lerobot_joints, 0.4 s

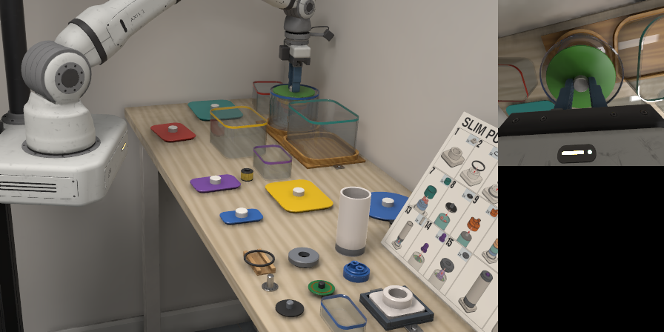R joints -43 56 58 0 66 28, 577 481 127, 0 0 -100, 26 -97 0, 25. Torso joints 564. Base. Camera 490 -1417 671, -1 92 -38, 100 3 4
{"j1.pos": -42.9, "j2.pos": 56.0, "j3.pos": 57.9, "j4.pos": 0.1, "j5.pos": 66.2, "j6.pos": 27.7, "grip.pos": 22, "t1.pos": 563.7, "forward.pos": 0.0, "left.pos": 0.0, "turn_left.pos": 0.0}

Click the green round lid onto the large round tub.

{"j1.pos": -42.9, "j2.pos": 56.7, "j3.pos": 58.4, "j4.pos": 0.1, "j5.pos": 65.0, "j6.pos": 27.7, "grip.pos": 0, "t1.pos": 563.8, "forward.pos": 0.0, "left.pos": 0.0, "turn_left.pos": 0.0}
